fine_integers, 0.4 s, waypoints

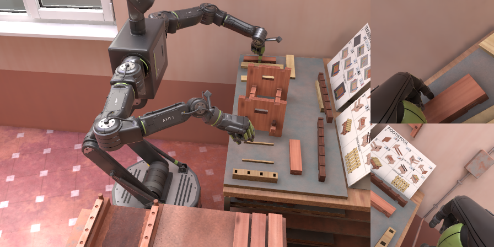R 492 -368 1041, 34 2 -94, 94 6 34, 17, tips 15 25 125, 15 69 126, 7 44 75, -10 40 66, -22 39 59. L 524 548 827, 0 1 -100, 2 -100 -1, 34, tips 15 -13 125, 15 -80 126, 7 -44 74, -10 -40 66, -21 -39 60. Base. Camera 508 -1369 1972, -17 74 -65, 98 19 -4
49216,-36768,104121,19687,21072,3686,1700,1523,2456,12488,1500,6946,12559,661,4366,7452,-956,4040,6633,-2159,3919,5946,52365,54809,82722,-31342,-246,47,3415,1532,-1294,12458,1546,-8038,12559,655,-4379,7427,-984,-4037,6593,-2137,-3903,5952,0,0,0

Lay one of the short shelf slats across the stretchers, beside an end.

49221,-36751,104120,19689,21073,3695,1677,1541,2475,12486,1444,6957,12550,656,4376,7473,-960,4015,6605,-2145,3919,5950,52358,54825,82731,-31341,-250,46,2194,1542,-2157,12463,1545,-7283,12564,656,-4380,7438,-990,-3975,6612,-2136,-3945,5929,-5,-1,-3
